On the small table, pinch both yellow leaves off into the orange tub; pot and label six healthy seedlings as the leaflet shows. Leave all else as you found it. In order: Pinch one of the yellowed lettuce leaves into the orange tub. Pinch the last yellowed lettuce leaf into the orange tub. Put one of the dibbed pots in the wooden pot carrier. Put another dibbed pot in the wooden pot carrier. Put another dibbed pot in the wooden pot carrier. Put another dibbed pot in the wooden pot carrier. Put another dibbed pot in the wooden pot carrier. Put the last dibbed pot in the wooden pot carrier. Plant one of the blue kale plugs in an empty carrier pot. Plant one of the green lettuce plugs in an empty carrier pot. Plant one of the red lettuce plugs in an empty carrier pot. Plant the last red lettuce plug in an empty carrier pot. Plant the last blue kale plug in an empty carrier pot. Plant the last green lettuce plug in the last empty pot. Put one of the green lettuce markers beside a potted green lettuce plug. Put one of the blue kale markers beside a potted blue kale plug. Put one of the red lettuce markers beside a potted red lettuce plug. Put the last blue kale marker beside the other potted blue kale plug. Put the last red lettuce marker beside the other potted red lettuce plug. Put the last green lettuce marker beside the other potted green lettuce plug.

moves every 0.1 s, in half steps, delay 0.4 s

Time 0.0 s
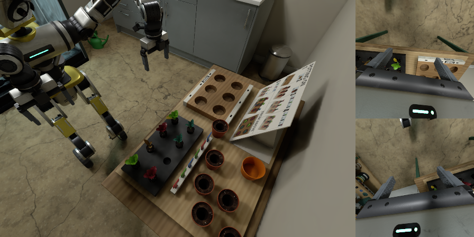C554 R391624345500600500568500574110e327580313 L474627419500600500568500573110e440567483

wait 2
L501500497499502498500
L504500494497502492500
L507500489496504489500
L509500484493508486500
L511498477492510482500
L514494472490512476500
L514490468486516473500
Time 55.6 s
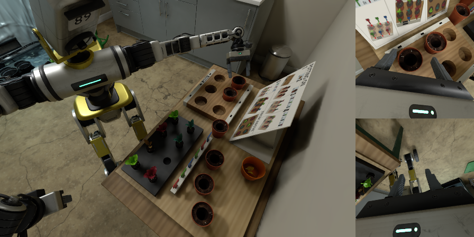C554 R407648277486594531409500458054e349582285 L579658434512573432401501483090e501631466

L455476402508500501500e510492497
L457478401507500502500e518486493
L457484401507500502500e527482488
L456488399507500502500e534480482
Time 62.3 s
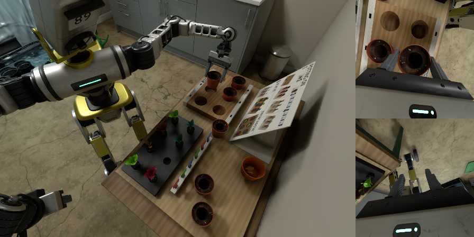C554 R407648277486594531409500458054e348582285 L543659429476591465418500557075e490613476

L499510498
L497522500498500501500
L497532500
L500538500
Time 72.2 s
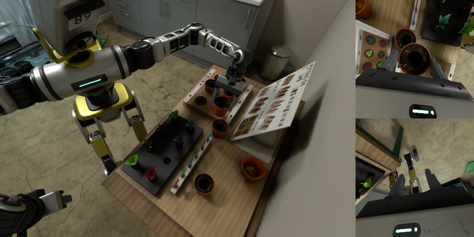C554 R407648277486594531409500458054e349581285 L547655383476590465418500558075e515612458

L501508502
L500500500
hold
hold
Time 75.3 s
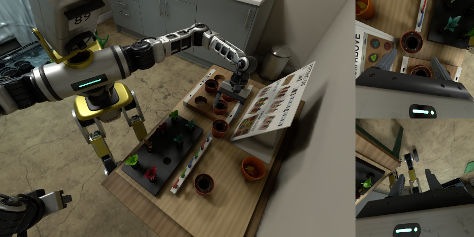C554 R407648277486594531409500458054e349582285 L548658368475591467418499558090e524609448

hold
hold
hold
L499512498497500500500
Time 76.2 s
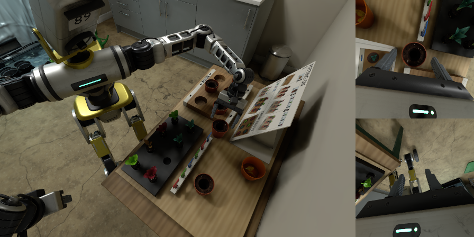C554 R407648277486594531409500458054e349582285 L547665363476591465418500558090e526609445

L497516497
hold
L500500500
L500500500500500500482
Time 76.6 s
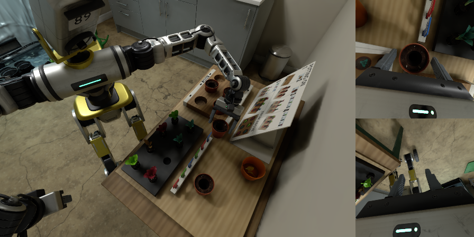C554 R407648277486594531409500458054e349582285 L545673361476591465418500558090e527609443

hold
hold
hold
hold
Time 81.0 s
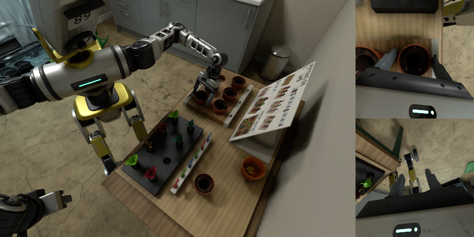C554 R407648277486594531409500458054e349581285 L526672407467591473436499577090e494619473

L506468456500492500500
L498480426500490500500
L493490404500488500500
L491496395500486500500
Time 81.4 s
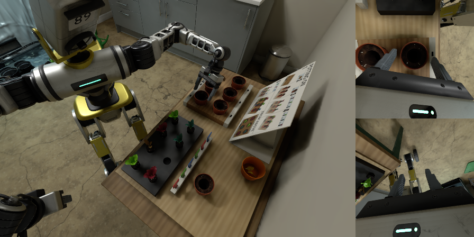C554 R407648277486594531409500458054e349581285 L529663409467591473436500577090e495619472

L491496395500484500500e561490452
L493494397499484498500
L493494394499486498500
L493494394498486501500
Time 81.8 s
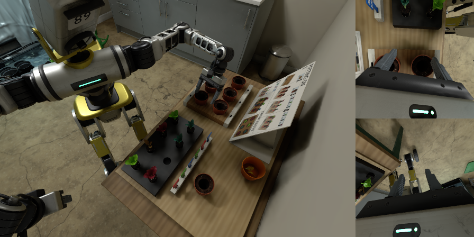C554 R407648277486594531409500458054e349581285 L529659391470591471430499571090e507616466

L493494394498484501500
L493494397499484498500
L494494396499484498500
L493494394499484498500
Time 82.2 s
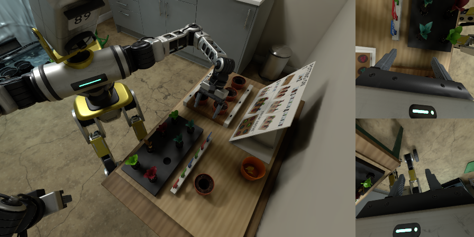C554 R407648277486594531409500458054e349581285 L527658368473591468422499563090e521611452

L493496394499486498500
L494494396497486500500
L494494396497484500500e517476408
L494494396499484498500e511474403
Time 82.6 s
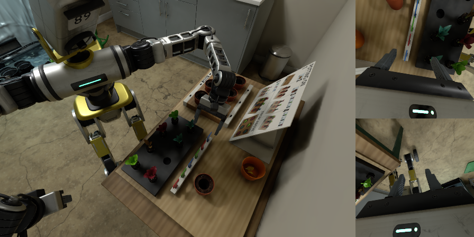C554 R407648277486594531409500458054e349581285 L526657346477591465415499553090e531606434

L494496396499486498500e504482401
L494512401500486500500e496488402
L493526410500488500500e491496411
L492532437
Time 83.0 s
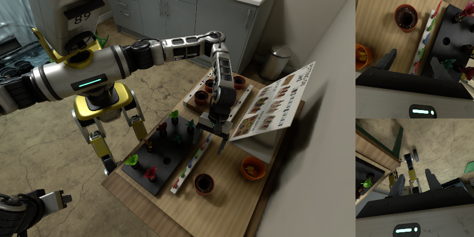C554 R407648277486594531409500458054e349581285 L525656323481591462410500543090e536601413

L495532465499496498500
L500520487
hold
hold
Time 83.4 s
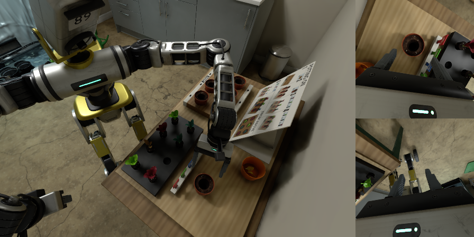C554 R407648277486594531409500458054e349582285 L523659302485591461406499535090e535600394

hold
hold
L500514497
L498528494500502500500
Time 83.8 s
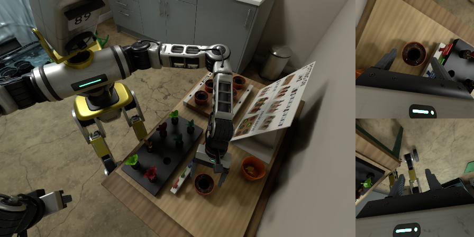C554 R407648277486594531409500458054e349582285 L523663299486591461406500534090e535601392

L495538491
L495542488
L497538490
L496530493
L498516494
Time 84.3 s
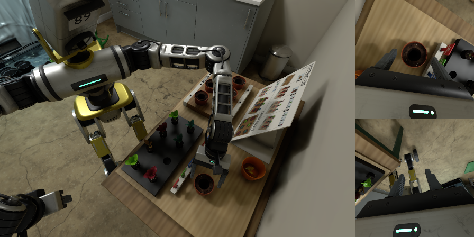C554 R407648277486594531409500458054e349582285 L523667299486591461406500535090e534603390

hold
L500500500
L500500500498500501482
hold
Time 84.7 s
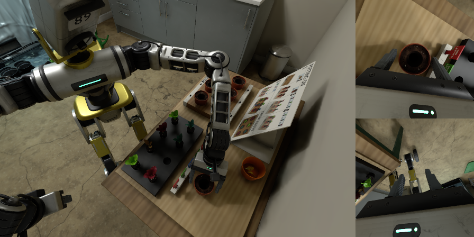C554 R407648277486594531409500458054e349582285 L522674297485591461406500535090e534606388

L500500500500500500500
hold
hold
hold
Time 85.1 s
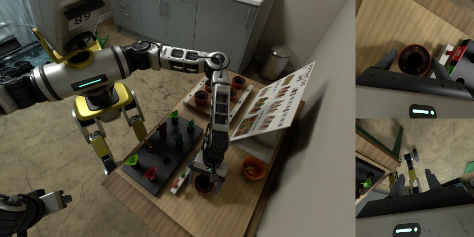C554 R407648277486594531409500458054e349582285 L522675296485591460406500535090e534606388

hold
L501500502500500500497
hold
hold
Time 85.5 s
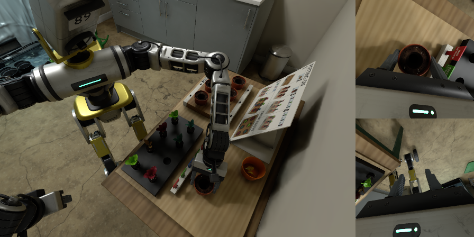C554 R407648277486594531409500458054e349582285 L522675296485591460406500535075e534606388

hold
L500478500
L503456503
L518450522
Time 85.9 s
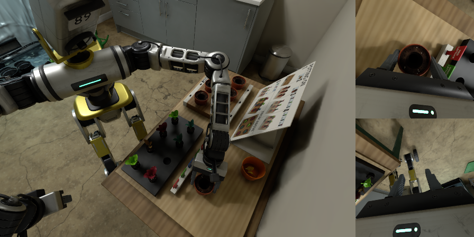C554 R407648277486594531409500458054e349582285 L522675297485590460406500535075e534606388

L537462547
L552472569500500500500
L560480582
L563482588
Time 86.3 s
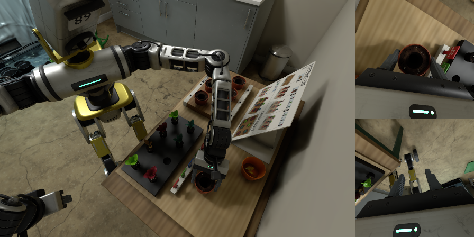C554 R407648277486594531409500458054e349582285 L523668298485591460406500535075e535604391

L561484592
L557482593
L553482596
L548480598
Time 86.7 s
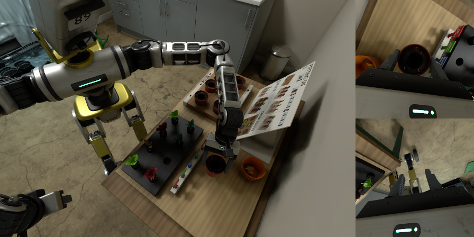C554 R407648277486594531409500458054e349582285 L535662316485590460406500535075e536604409

L545480598
L542478601
L537478602
L533478603
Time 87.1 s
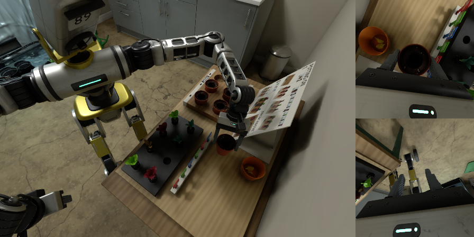C554 R407648277486594531409500458054e349582285 L547658337485590460406500535075e533606428

L531476604502500499500e464518561
L527478605e462524557
L524480605e462524552
L521484607
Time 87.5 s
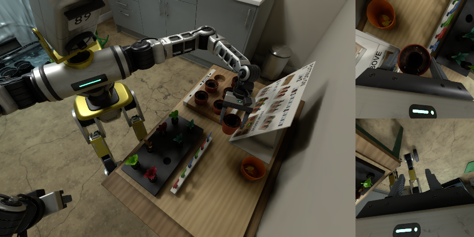C554 R407648277486594531409500458054e349582285 L555654360485590460406500535075e527608444

L520488608
L515494609
L514496611e460520536
L509500612
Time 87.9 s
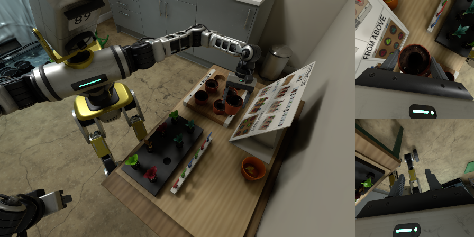C554 R407648277486594531409500458054e349582285 L559649383486591460406501535075e518613456

L505504610
L502508610e460492533
L498512608e460478533
L494516609e460474530
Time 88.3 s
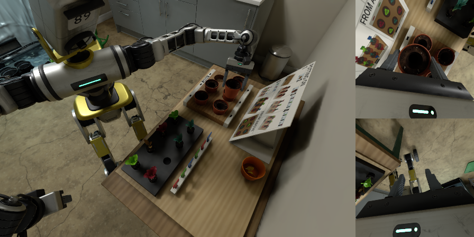C554 R407648277486594531409500458054e349581285 L562648407486591460406501535075e509617464

L494518609e462466526
L493528604
L494536593
L496544561
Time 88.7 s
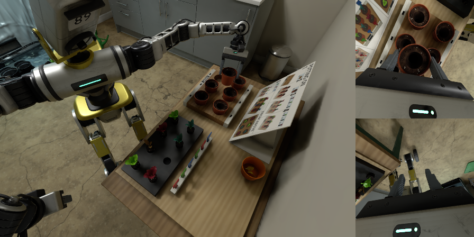C554 R407648277486594531409500458054e349582285 L561651432486591460406500535075e500614471

L498542525
L499526506
hold
hold
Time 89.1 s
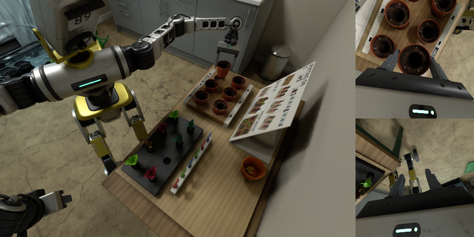C554 R407648277486594531409500458054e349582285 L559658451486591460406500535075e495612473

hold
L500510500500498500500
L500524500
L500534500
L500538500
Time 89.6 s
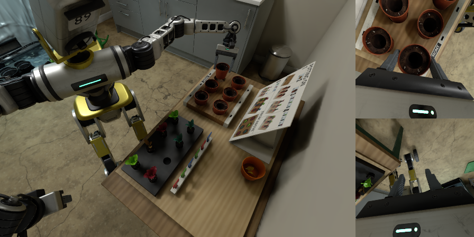C554 R407648277486594531409500458054e349582285 L559662451486591461406500535075e495612473

L500536500
L501530502
L501516502
L500504500500500500515e502508499
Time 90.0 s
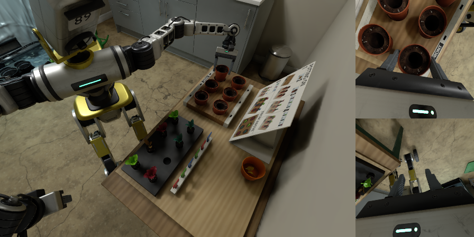C554 R407648277486594531409500458054e349582285 L559667451486591460406500534075e495614473

hold
hold
hold
hold
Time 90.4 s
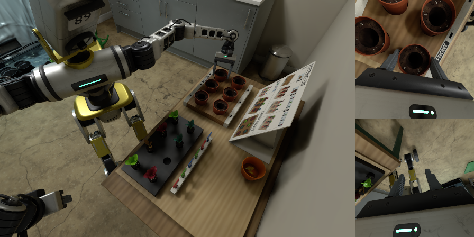C554 R407648277486594531409500458054e349582285 L559673452486591460406500534075e495616473

hold
L501490504
L502476509
L505460512
L506450513
L504452492498502501500
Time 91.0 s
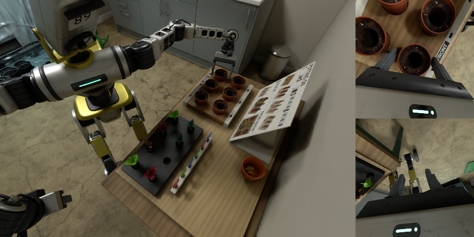C554 R407648277486594531409500458054e349582285 L559672452486591460406500534090e495616473

L501462460497504503464
L493474428494506502500e507506496
L485482406493508504500
L477488400493508504500
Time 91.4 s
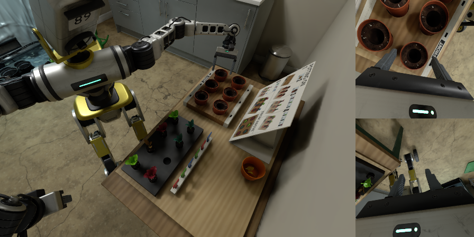C554 R407648277486594531409500458054e349582285 L560663454486591460406500534090e496612473

L471494399493508504500
L462498401493508504500
L457502404491508505500e505514496
L450506409491508505500
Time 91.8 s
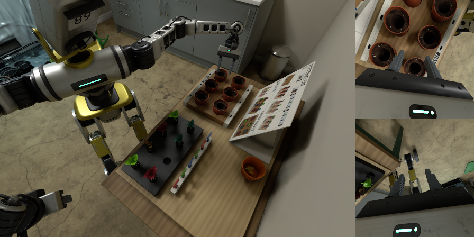C554 R407648277486594531409500458054e349581285 L558658437482589457408500539054e497613472

L446510410491508505500
L443510412491508505500
L443510412491510505500e509512492
L441508414491510505500
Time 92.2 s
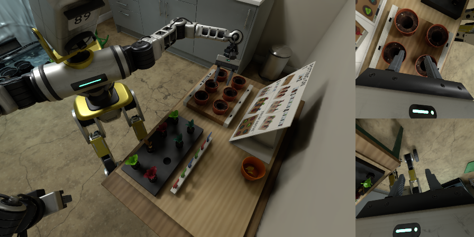C554 R407649277486594531409500458054e349582285 L550658416477586454410500545054e498615472

L440506415493508504500
L437504417493508504500
L435506419492508506500e527500483
L438516422494506505500e532502476
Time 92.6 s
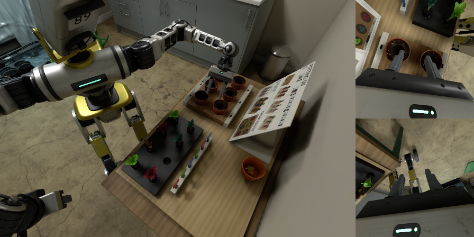C554 R407648277486594531409500458054e349581285 L538660396471582451414500551054e500616470

L443526428495506504500e534500475
L458528446
L476528468
L490518488
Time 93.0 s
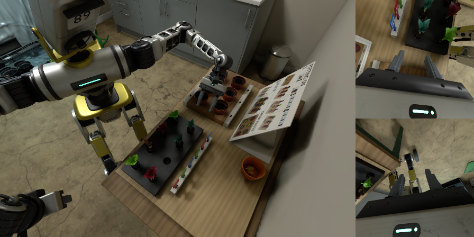C554 R407649277486594531409500458054e349582285 L524662377465578449417499556054e506616466

hold
hold
hold
L502500499
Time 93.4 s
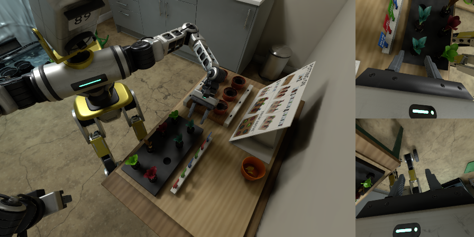C554 R407648277486594531409500458054e349582285 L516667367463577448418499558054e511615462

hold
L497506497
L492514491497500500500
L487524485
L483532480
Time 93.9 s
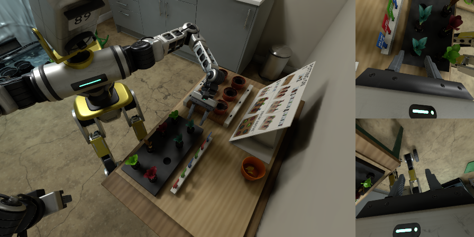C554 R407648277486594531409500458054e349582285 L517668367463577448418499557054e511615462

L485532479
L486526480
L490518488
hold
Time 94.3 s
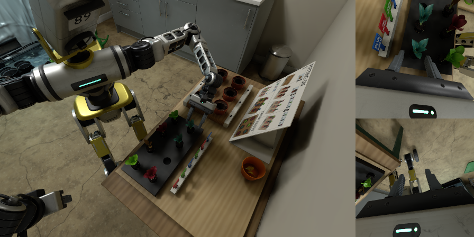C554 R407648277486594531409500458054e349582285 L514673364463576447418500558054e514614460

hold
hold
L500500500500502500478
hold
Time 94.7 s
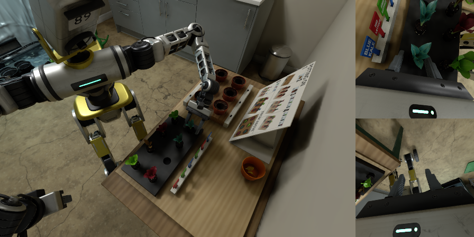C554 R407648277486594531409500458054e349582285 L512677361463576447418500557054e517613457

hold
hold
hold
hold
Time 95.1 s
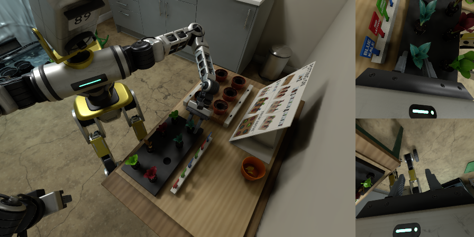C554 R407648277486594531409500458054e349582285 L512677361463576447419500558035e517613457

L500488500
L500474500
L500458500
L503446503e487506513
L520444515e483512517
L540446529e480512519
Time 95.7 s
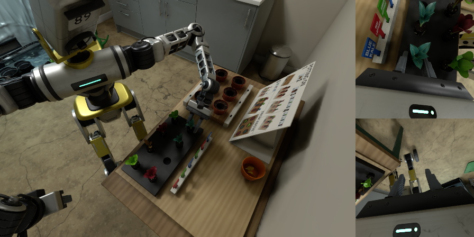C554 R407648277486594531409500458054e349582285 L512674361463576447419500558035e516613458

L558454545e477512522
L569460555500500500500e480510517
L574466558e486506511
L574472558e492502506
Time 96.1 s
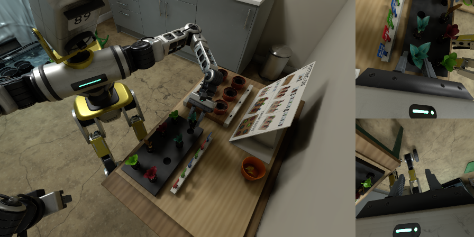C554 R407649277486594531409500458054e349582285 L516662365463576447419500558035e512615461

L575478560e498500501
L577482558502500499500e506500495
L576496557
L568512550
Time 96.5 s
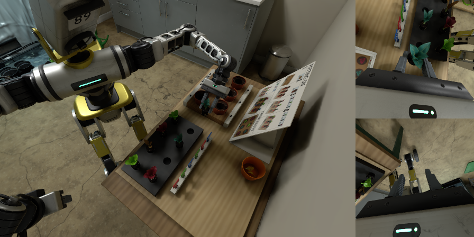C554 R407648277486594531409500458054e349581285 L532654377463576447418500558035e509617464

L542526532
L519534513
L505524503
hold
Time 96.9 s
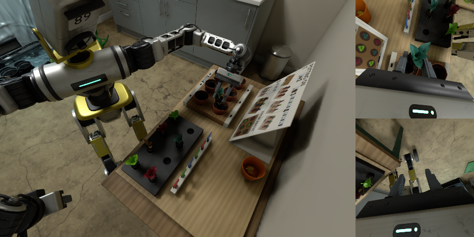C554 R407648277486594531409500458054e349582285 L547653390463576447418500558035e511616463

hold
hold
L500510500500498500500
L502522499
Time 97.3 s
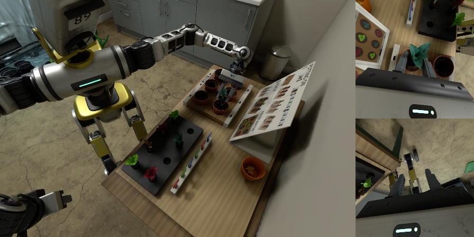C554 R407648277486594531409500458054e349582285 L550658392463577448419500558035e511616462

L502532499
L500536500
L500534500e499510498
L500528500e500510497
L500516500e502502499
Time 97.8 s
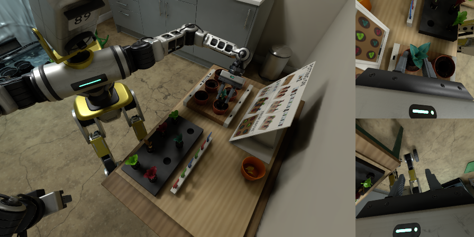C554 R407648277486594531409500458054e349582285 L550661392463577447418500557035e511616462

L498506501501500502504
hold
hold
hold
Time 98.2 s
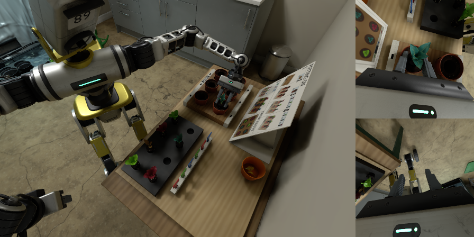C554 R407648277486594531409500458054e349581285 L550668392463577447418500557035e511617462

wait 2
L508484509
L517466520
L524452532
L523442538
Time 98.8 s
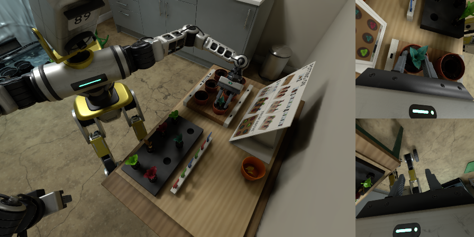C554 R407648277486594531409500458054e349582285 L550668392463577448418500557039e511617462

L502434524500506500500
L474432503500512500515
L442444483500520500500e492506506
L419464471500524500500e489508509
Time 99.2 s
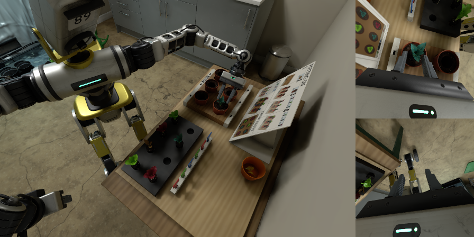C554 R407648277486594531409500458054e349582285 L553660397463577447418500557039e511616462

L408496464500526500500e486506511
L408530464500528500500e488504510
L414554468498526501500e493508504
L419564468498524501500
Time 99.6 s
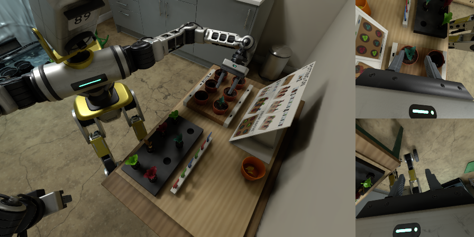C554 R407649277486594531409500458054e349582285 L545647397458577452425500566054e509616464

L416556468498524501500
L411546467500526500500
L409534466500526500500e517496486
L412528466500522500500e520496483
